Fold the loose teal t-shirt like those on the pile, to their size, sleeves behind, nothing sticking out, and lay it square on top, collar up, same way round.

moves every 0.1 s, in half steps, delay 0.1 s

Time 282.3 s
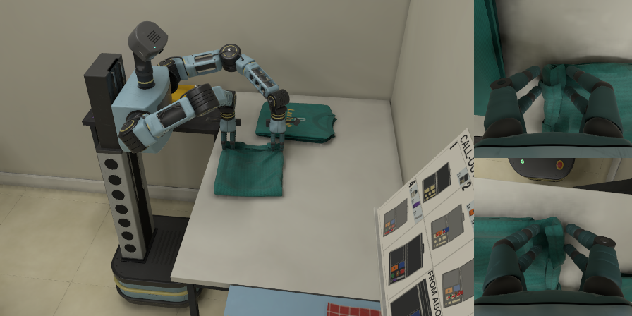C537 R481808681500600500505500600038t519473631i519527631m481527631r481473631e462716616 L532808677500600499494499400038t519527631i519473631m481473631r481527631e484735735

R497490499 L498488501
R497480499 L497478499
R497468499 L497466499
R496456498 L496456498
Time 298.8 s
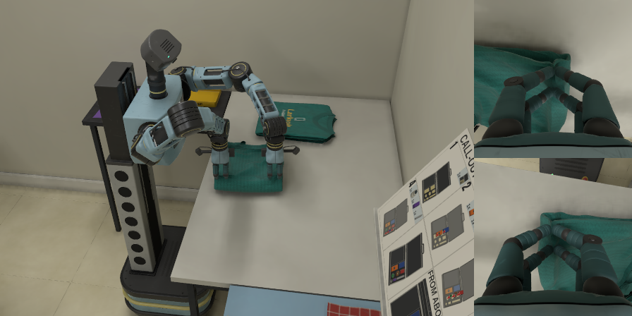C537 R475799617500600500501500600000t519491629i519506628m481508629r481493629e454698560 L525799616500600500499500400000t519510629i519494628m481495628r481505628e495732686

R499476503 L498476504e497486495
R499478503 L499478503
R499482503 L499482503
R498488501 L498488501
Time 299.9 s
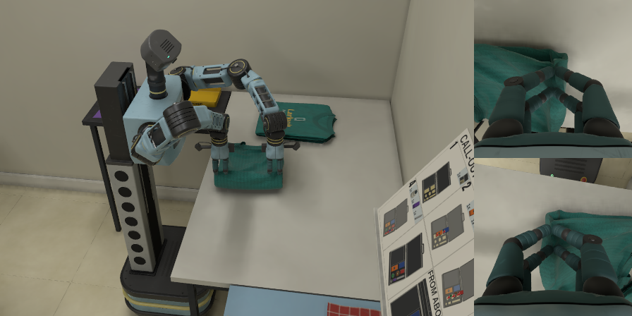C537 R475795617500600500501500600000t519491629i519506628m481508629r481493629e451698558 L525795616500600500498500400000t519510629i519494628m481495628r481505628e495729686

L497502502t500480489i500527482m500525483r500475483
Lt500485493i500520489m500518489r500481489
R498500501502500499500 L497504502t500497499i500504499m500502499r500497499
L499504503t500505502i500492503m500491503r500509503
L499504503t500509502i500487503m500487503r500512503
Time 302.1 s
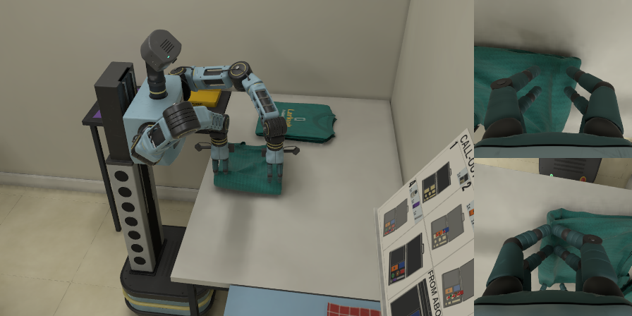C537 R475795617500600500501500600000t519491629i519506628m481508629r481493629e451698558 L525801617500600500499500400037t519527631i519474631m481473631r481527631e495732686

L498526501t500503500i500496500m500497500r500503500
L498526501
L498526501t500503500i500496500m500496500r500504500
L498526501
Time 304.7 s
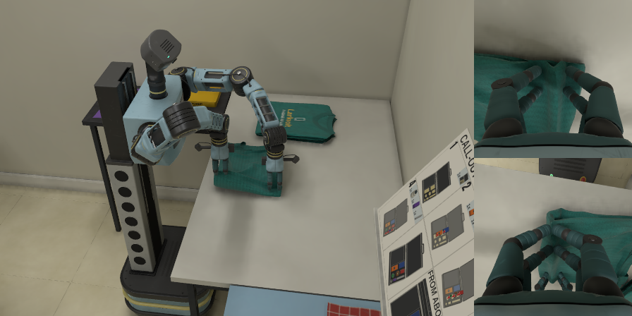C537 R475795617500600500501500600000t519491629i519506628m481508629r481493629e451698558 L525810617500600500498500400034t519525631i519475631m481475631r481525631e496737685

Lt500490497i500516495m500515495r500484495
Lt500490497i500515495m500515495r500484495
Lt500490497i500513495m500514495r500486495
Lt500493499i500509498m500509498r500491498
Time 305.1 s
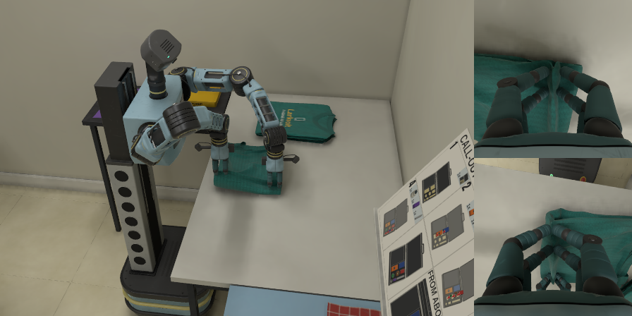C537 R475795617500600500501500600000t519491629i519506628m481508629r481493629e451698558 L525810617500600500498500400010t519516628i519489627m481488627r481511627e496737685

Lt500496500i500505500m500506499r500494499
Lt500496500i500506499m500507498r500493498
Lt500494499i500508498m500510497r500490497
L498498501t500493498i500509496m500511496r500489496
Lt500490497i500513494m500515494r500485494
Lt500488495i500517492m500518491r500482491
Lt500485493i500522488m500524487r500477487
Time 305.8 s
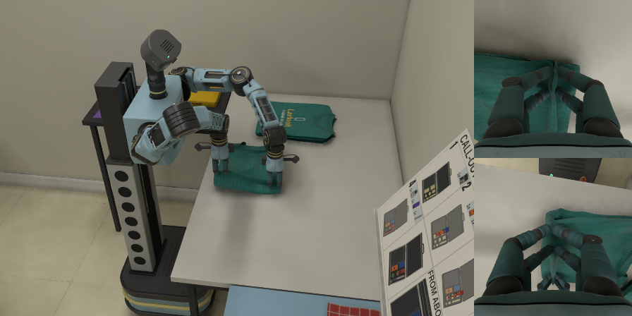C537 R475795617500600500501500600000t519491629i519506628m481508629r481493629e451698558 L525810617500600500498500400003t518511629i519492628m481490629r481509629e496737685

Lt500482490i500526484m500528483r500473483
L498498501t500479488i500530480m500531479r500469479
Lt500478488i500530479m500532479r500468478
Lm500532478
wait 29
L497492502
L497486502
L498476501
L498470501
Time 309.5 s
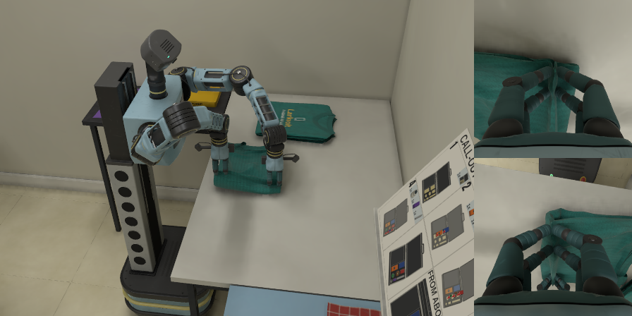C537 R475795617500600500501500600000t519491629i519506628m481508629r481493629e451698558 L525809617500600500498500400002t518511629i519492628m481491629r481509629e496736685

L499466503500498500500
L499464503
L498464504
Ri500472480m500469479r500530479 L498464501
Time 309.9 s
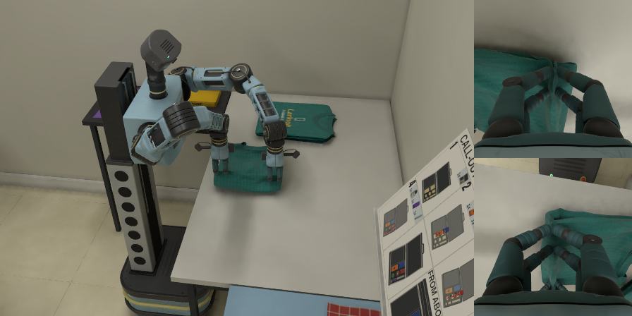C537 R475795617500600500501500600000t519491629i519506628m481508629r481493629e451698558 L525804617500600500499500400002t518511629i519492628m481491629r481509629e496734686

Rt500519490i500473482m500471481r500528481 L498468501
R498502501t500517492i500477486m500475485r500525485 L498474501
R498504501t500512495i500484491m500482490r500518490 L498484501
Rt500510496i500486493m500484492r500515492 L498490501
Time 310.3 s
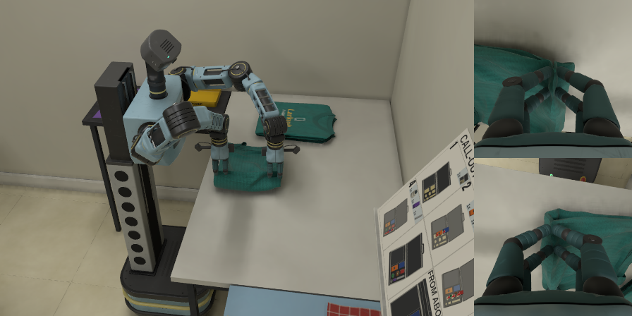C537 R475795617500600500501500600000t519491629i519506628m481508629r481493629e451698558 L525799617500600500499500400002t518511629i519492628m481491629r481509629e495732686

R499504503t500506497i500491496m500489495r500510495
R499504503t500497500i500503500m500501500r500498500
R498504501t500492502i500511503m500509502r500490502
R498504501t500490502i500513503m500511502r500488502
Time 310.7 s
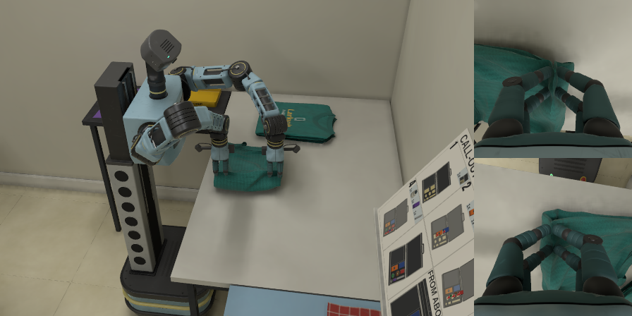C537 R475796617500600500501500600002t519489629i519508628m481509629r481491629e452698558 L525798617500600500499500400002t518511629i519492628m481491629r481509629e495731686

R498504501t500491502i500512503m500512502r500488502
R498506501498500501500t500494501i500508501r500492501
Rt500496500i500506500m500505500r500495500
R498506501t500497500m500504500r500496500
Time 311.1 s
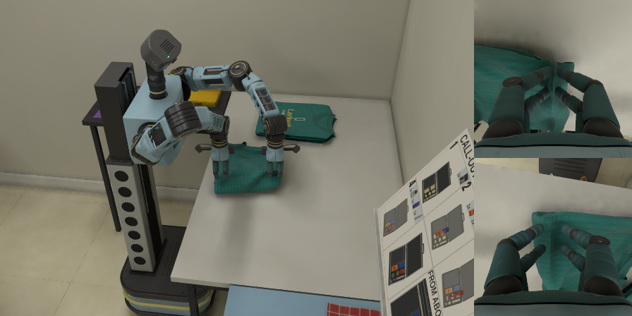C537 R475797617500600500501500600024t519479631i519520631m481520631r481480631e452698559 L525798617500600500499500400002t518511629i519492628m481491629r481509629e495731686

R497506502m500502500
R497510502t500497500i500503500m500503500r500497500
R497514502
R498520504t500497500i500504500m500504500r500497500
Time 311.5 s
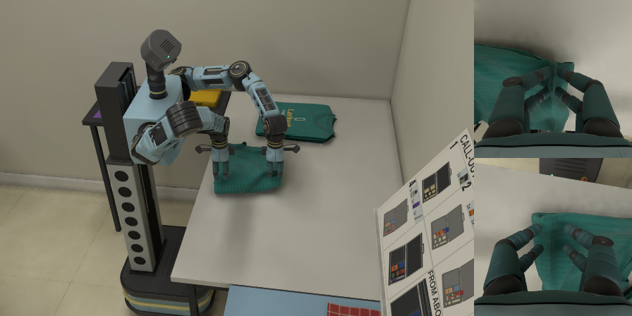C537 R475798617500600500501500600031t519476631i519524631m481524631r481476631e453698559 L525798617500600500499500400002t518511629i519492628m481491629r481509629e495731686

R499524503
R499526503t500497500i500503500m500503500r500496500
R498526501i500502500r500497500
R497526502t500496500i500503500m500503500r500496500
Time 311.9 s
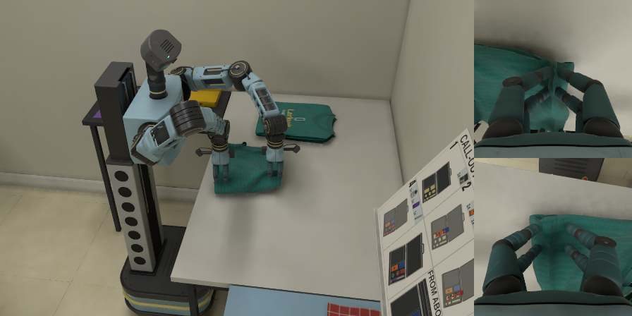C537 R475802617499600500501500600039t519472631i519528631m481528631r481472631e455699561 L525798617500600500499500400002t518511629i519492628m481491629r481509629e495731686

R498526501
R498526501t500497500i500504500m500504500r500497500
R498526501t500498500
R498526501t500498500i500503500m500503500r500497500
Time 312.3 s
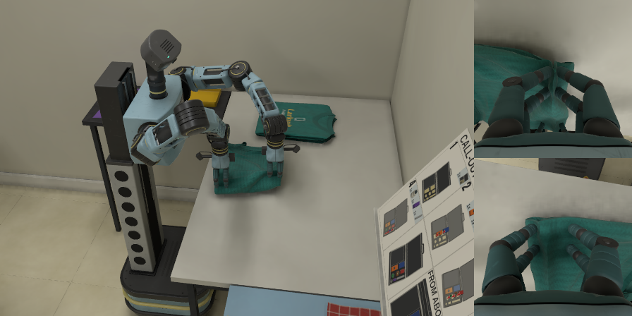C537 R475806617500600500501500600045t519469631i519530631m481530631r481470631e458700564 L525798617500600500499500400002t518511629i519492628m481491629r481509629e495731686

R498522501r500498500
R498516501
hold
R498504501
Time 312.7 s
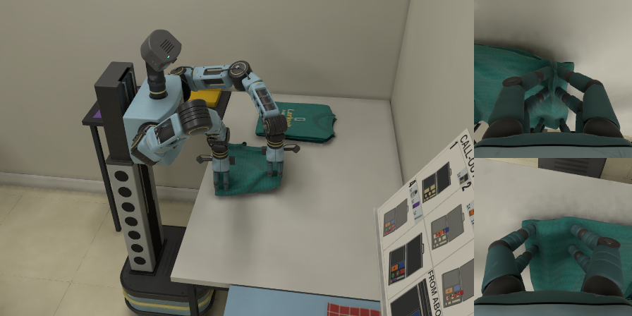C537 R475810617500600500501500600049t519467631i519533631m481533631r481467631e460701566 L525798617500600500499500400002t518511629i519492628m481491629r481509629e495731686

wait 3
Rt500501500i500499500m500499500r500501500
Rt500506499i500492499m500492499r500508499
R497500499t500510498i500485497m500485497r500515497
Rt500512497i500482496m500482496r500518496
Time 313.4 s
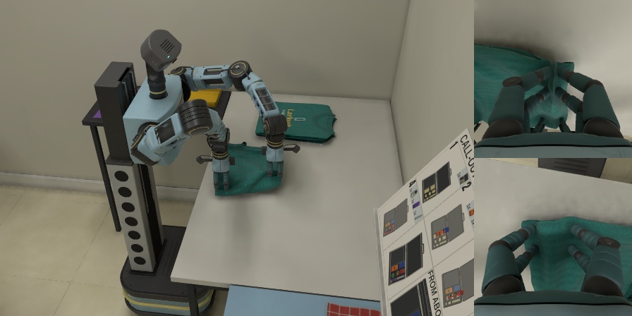C537 R475810617500600500501500600046t519469631i519531631m481531631r481469631e460701566 L525798617500600500499500400002t518511629i519492628m481491629r481509629e495731686

Rt500508499i500488498m500488498r500512498
Ri500495500m500495500r500505500
Ri500500501m500500501r500500501
R499498498t500499501i500503502m500503502r500497502
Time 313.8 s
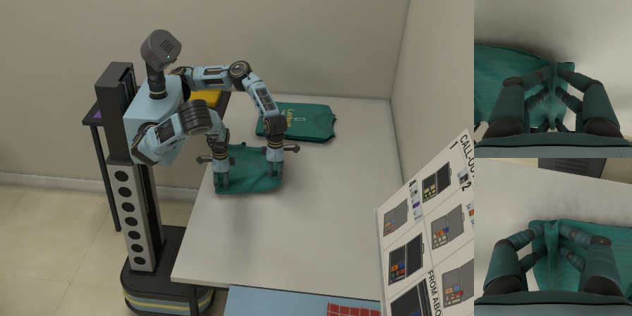C537 R475810617500600500501500600021t519480629i519516628m481516628r481484628e460701566 L525798617500600500499500400002t518511629i519492628m481491629r481509629e495731686

Rt500496501i500507502m500507502r500493502
Rt500494502i500509502m500509502r500491502
Rt500495501m500508501r500492501
R498500501
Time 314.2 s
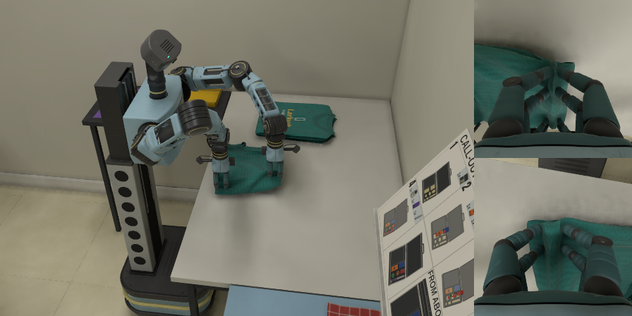C537 R475810617500600500501500600029t519477631i519522631m481522630r481478630e460701565 L525798617500600500499500400002t518511629i519492628m481491629r481509629e495731686

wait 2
Rt500501500i500499500m500499500r500501500
Rt500505499i500492498m500493499r500507499
R497500499t500510497i500485496m500486496r500514496
Rt500512497i500483495m500483495r500517495
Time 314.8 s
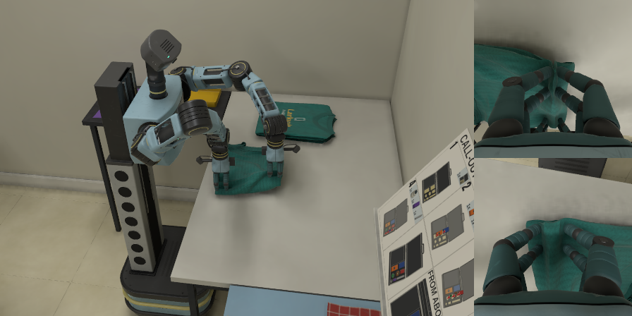C537 R475810617500600500501500600029t519477631i519522630m481523630r481477630e460701565 L525798617500600500499500400002t518511629i519492628m481491629r481509629e495731686

Rt500509498i500487496r500514496
Ri500494499m500494499r500506499
R499500498t500501501i500499501m500498501r500502501
Rt500499501i500503502m500500501r500499501
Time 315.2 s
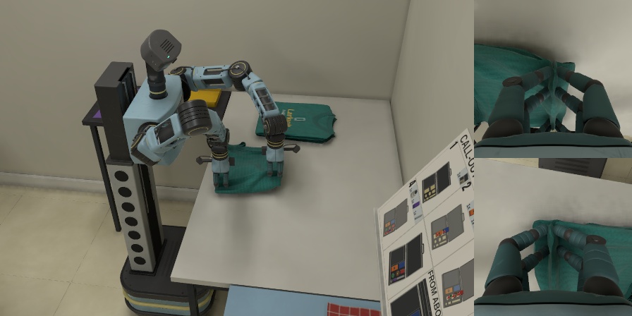C537 R475810617500600500501500600006t519486628i519509627m481512628r481489628e460701565 L525798617500600500499500400002t518511629i519492628m481491629r481509629e495731686

Rt500495502i500507503m500505503r500495503
Rt500496502i500509503m500506503r500493503
R498498501i500505502r500495502
Rt500506498i500491497m500491497r500508497
